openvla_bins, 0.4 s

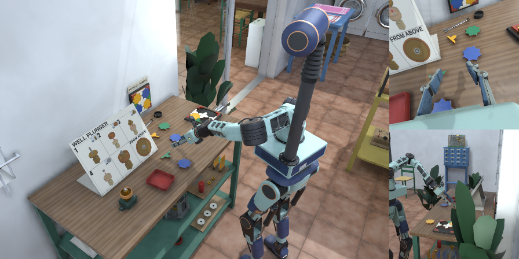R -86 64 1686, -59 27 76, 60 -48 64, 72. Base. Camera 1153, 0 -80 -61

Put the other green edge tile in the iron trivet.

105 160 98 129 129 127 134 128 128 128
